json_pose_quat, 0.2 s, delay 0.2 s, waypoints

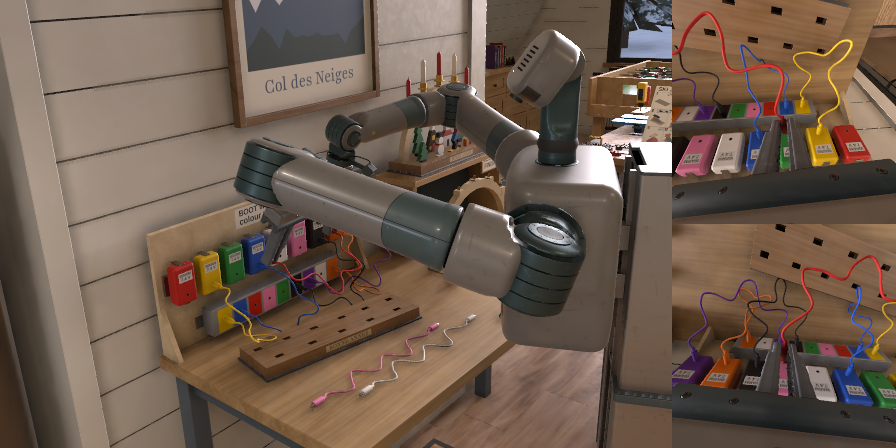R 577 -359 219, 22 -12 -97, 46 89 0, 11. L 659 -160 212, 47 -16 -87, 31 95 0, 11. Base. Camera 47 1173 784, 30 -90 -32, -95 -30 -5
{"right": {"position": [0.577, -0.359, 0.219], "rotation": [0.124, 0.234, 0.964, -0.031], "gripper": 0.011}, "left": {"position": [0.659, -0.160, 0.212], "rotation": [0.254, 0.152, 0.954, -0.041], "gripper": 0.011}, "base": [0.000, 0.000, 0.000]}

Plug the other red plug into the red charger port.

{"right": {"position": [0.594, -0.357, 0.214], "rotation": [0.130, 0.211, 0.968, -0.029], "gripper": 0.000}, "left": {"position": [0.695, -0.180, 0.115], "rotation": [0.255, 0.178, 0.949, -0.050], "gripper": 0.000}}
